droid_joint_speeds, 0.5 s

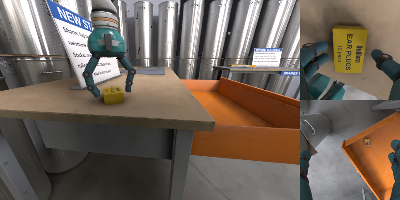R joints 144 70 -74 85 -64 115 144, 495 -209 1117, 0 0 -100, 0 100 0, 126, tips 0 -75 146, 12 74 147, -12 74 147. L joints 120 107 -93 137 -83 77 21, 365 319 834, 0 1 -100, 83 -55 0, 71, tips 0 44 146, 12 -43 147, -12 -43 147. Torso joints 351. Base. Head 34 20. Camera 168 53 912, 77 53 -34, 57 -82 0

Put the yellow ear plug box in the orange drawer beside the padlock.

[0.00, 0.00, 0.00, 0.00, 0.00, 0.00, 0.00, 0.00, 0.000, 0.000, 0.000, 0.000, 0.000, 0.000, 0.000, 0.000, 0.000, -0.05, -0.02, -0.03, 0.00, -0.06, -0.06, 0.01, 0.50, 0.000, -0.010, 0.000, 0.000, 0.010, 0.000, 0.000, 0.010, 0.000, 0.000, 0.000, 0.000, 0.000, 0.00, 0.00]
